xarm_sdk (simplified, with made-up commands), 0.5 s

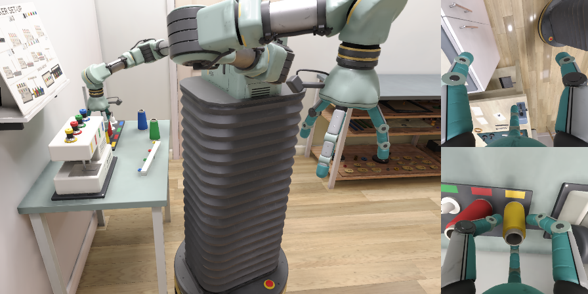R 444 -481 105, 0 0 -100, 71 71 0, 47, tips 0 -32 146, 27 16 146, -27 16 146. L 163 586 446, 0 0 -100, 0 -100 0, 142, tips 0 82 147, 71 -41 147, -71 -41 147. Base. Camera 577 925 698, -42 -78 -46, -89 46 3
right.set_servo_cartesian([444.3, -480.6, 105.4, -179.9, -0.1, 134.9])
right.set_gripper_position(283)
right.move_thumb(0.0, -31.9, 146.2)
right.move_index(27.1, 15.8, 146.3)
right.move_middle(-27.3, 16.2, 146.5)
left.set_servo_cartesian([162.5, 586.0, 445.9, 180.0, 0.1, 0.0])
left.set_gripper_position(850)
left.move_thumb(0.0, 82.0, 146.6)
left.move_index(71.1, -41.1, 146.5)
left.move_middle(-71.1, -41.0, 146.5)
base.move(0.0, 0.0, 0.0)

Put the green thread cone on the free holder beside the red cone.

right.set_servo_cartesian([426.4, -479.7, 159.1, -180.1, 0.2, 135.2])
right.set_gripper_position(321)
right.move_thumb(0.0, -34.9, 146.2)
right.move_index(30.0, 17.8, 146.3)
right.move_middle(-30.3, 17.2, 146.5)
left.set_servo_cartesian([162.4, 585.9, 445.9, 180.0, 0.1, 0.0])
